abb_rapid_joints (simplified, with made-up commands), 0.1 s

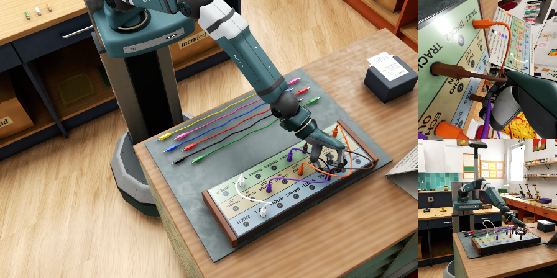R joints -27 65 68 -10 -61, 777 336 92, 71 -24 -67, 32 95 1, 0, tips 18 38 106, 19 54 109, 6 45 63. Torso joints 706. Base. Camera 1245 -135 1147, -56 16 -81, 38 92 -7
MoveAbsJ [-26.7,64.5,67.7,-10.1,-61.2], v10, fine, tool0;
g_MoveTo 0.0;
Set_thumb [17.5,37.6,106.2];
Set_index [18.7,54.1,108.6];
Set_middle [6.4,44.9,62.7];
Set_torso [705.6];
Set_base [0.0,0.0,0.0];

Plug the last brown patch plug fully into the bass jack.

MoveAbsJ [-26.6,63.7,68.5,-9.8,-61.5], v40, fine, tool0;
g_MoveTo 0.4;
Set_thumb [20.9,59.8,90.5];
Set_index [24.7,31.2,90.5];
Set_middle [6.4,44.9,62.6];
Set_base [0.1,0.0,0.0];
